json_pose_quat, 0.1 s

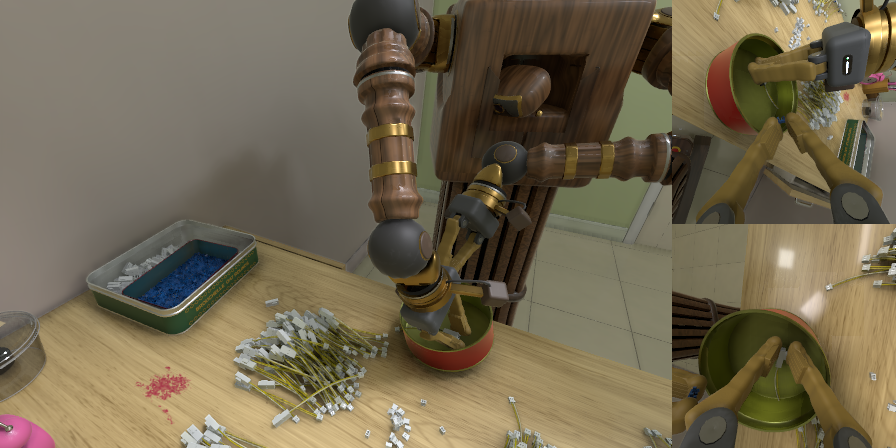R 499 -147 800, -23 47 -85, 80 -41 -44, 8. L 418 -167 855, 56 -44 -70, 41 -58 70, 6. Camera 887 -258 1204, -85 -15 -50, -17 99 -1
{"right": {"position": [0.499, -0.147, 0.800], "rotation": [0.269, -0.840, -0.470, -0.016], "gripper": 0.008}, "left": {"position": [0.418, -0.167, 0.855], "rotation": [0.329, 0.865, 0.318, 0.205], "gripper": 0.006}}

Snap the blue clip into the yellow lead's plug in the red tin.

{"right": {"position": [0.498, -0.154, 0.811], "rotation": [0.382, -0.787, -0.485, 0.009], "gripper": 0.000}, "left": {"position": [0.441, -0.165, 0.831], "rotation": [0.301, 0.871, 0.320, 0.219], "gripper": 0.000}}
